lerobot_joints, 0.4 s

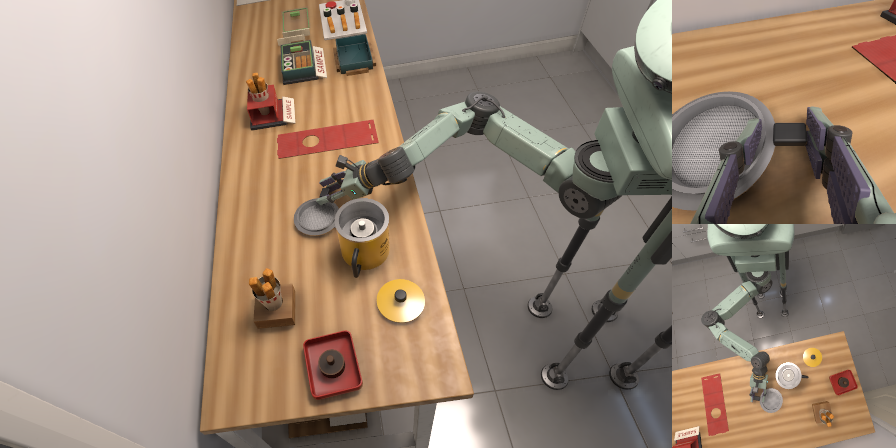R joints 52 94 -76 106 -131 79 67, 898 -32 31, 80 -16 -58, -20 -98 0, 45. Torso joints 522. Base. Camera 688 785 976, 14 -59 -79, -99 -8 -12
{"j1.pos": 52.0, "j2.pos": 94.5, "j3.pos": -76.5, "j4.pos": 105.8, "j5.pos": -131.4, "j6.pos": 78.8, "j7.pos": 66.6, "grip.pos": 38, "t1.pos": 521.7, "forward.pos": 0.0, "left.pos": 0.0, "turn_left.pos": 0.0}

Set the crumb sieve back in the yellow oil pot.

{"j1.pos": 51.6, "j2.pos": 96.2, "j3.pos": -74.5, "j4.pos": 104.8, "j5.pos": -129.2, "j6.pos": 79.8, "j7.pos": 65.5, "grip.pos": 30, "t1.pos": 521.7, "forward.pos": -0.2, "left.pos": 0.0, "turn_left.pos": 0.0}
